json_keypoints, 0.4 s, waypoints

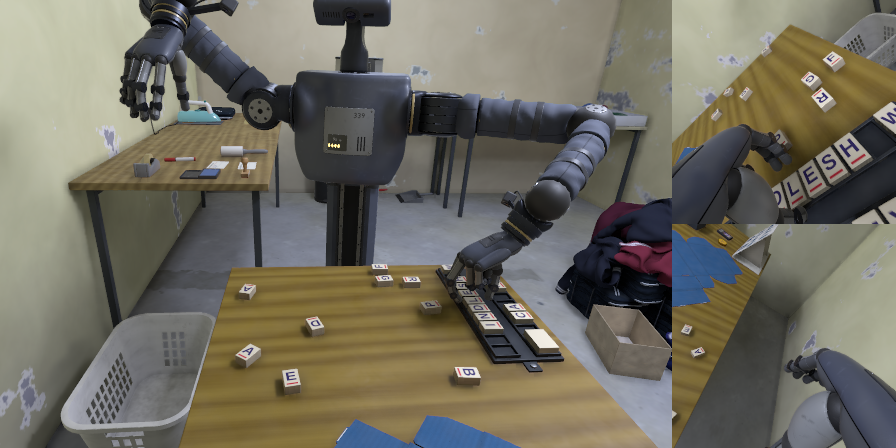R 478 -273 367, 0 0 -100, 100 0 0, 96, tips 15 -12 123, 21 106 124, 4 106 125, -13 107 122, -28 104 102. L 435 290 37, 5 1 -100, -21 98 -1, 48, tips 15 -14 125, 24 -77 125, 7 -77 125, -10 -41 60, -22 -41 54. Base. Camera 1180 111 465, -92 -12 -38, -14 99 3
{"right": {"points": [478.1, -273.5, 486.7, 420.1, -273.5, 366.6, 536.1, -273.4, 366.7], "thumb": [15.0, -12.0, 123.1], "index": [21.1, 105.6, 124.2], "middle": [4.0, 106.3, 125.3], "ring": [-12.5, 106.7, 121.6], "little": [-28.1, 104.4, 102.2]}, "left": {"points": [429.1, 289.0, 156.6, 428.0, 322.9, 36.6, 442.6, 256.3, 37.0], "thumb": [15.3, -14.0, 124.6], "index": [23.6, -77.3, 125.4], "middle": [6.7, -77.1, 125.0], "ring": [-9.8, -41.3, 59.8], "little": [-21.6, -40.8, 54.1]}, "base": [0.0, 0.0, 0.000]}

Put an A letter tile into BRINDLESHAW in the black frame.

{"right": {"points": [478.0, -273.7, 486.6, 420.0, -273.7, 366.6, 536.0, -273.7, 366.6]}, "left": {"points": [433.7, 235.6, 180.5, 425.8, 271.6, 60.5, 451.7, 203.2, 60.6], "thumb": [15.4, -12.6, 124.6], "index": [23.5, -80.5, 125.4], "middle": [6.7, -80.5, 124.9], "ring": [-9.8, -41.3, 63.8], "little": [-21.6, -40.8, 57.1]}}
